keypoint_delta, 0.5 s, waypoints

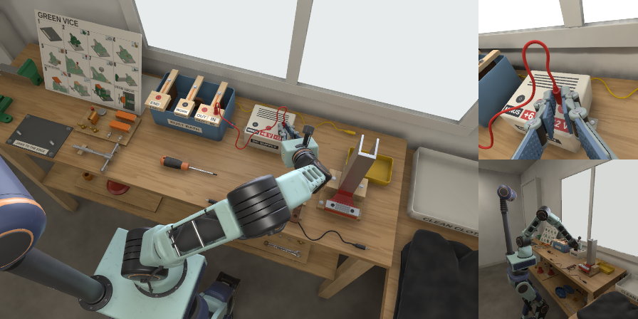R 138 966 660, -18 46 87, 98 2 19, 11. Base. Camera 1091, -1 87 49, 100 1 0

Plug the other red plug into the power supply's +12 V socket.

R500506500512500502489500498 B500500500
